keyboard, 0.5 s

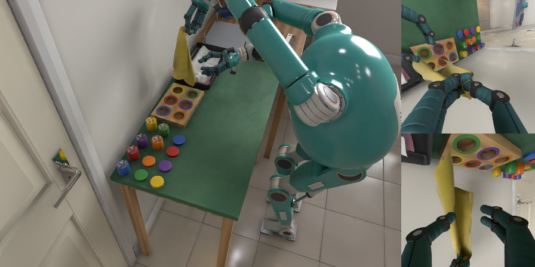R 20 837 1081, -96 18 -19, 20 0 -98, 44, tips 0 -31 145, 12 30 147, -12 30 146. L -40 683 1091, -44 71 -55, -46 -71 -54, 0, tips 0 -1 141, 12 -2 145, -12 -3 146. Base. Camera 1009, 1 76 65, 100 -1 0

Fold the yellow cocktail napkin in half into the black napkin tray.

-
